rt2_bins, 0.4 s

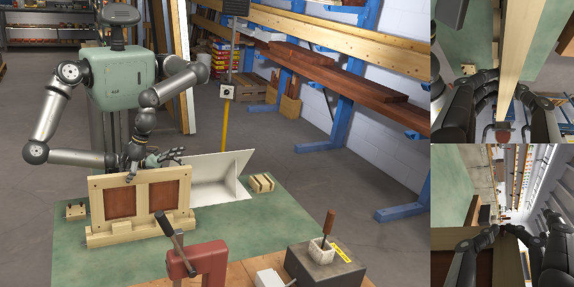R 521 54 281, 72 69 0, 0 0 100, 7, tips 0 -13 144, 23 78 145, 0 11 146, -23 78 145. L 497 -170 297, -8 -30 -95, 96 -28 1, 18, tips 0 23 146, 23 -13 146, 0 -13 145, -23 -13 145. Base. Camera 1597 -648 1033, -70 57 -44, 60 79 7

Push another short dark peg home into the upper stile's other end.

0 129 128 128 128 128 128 236 128 109 137 128 128 128 128 155 143 128 128 128 128 128 128 128 128 128 248 128 128 128 128 128 128 128 128 128 128 128 128 128 128 128
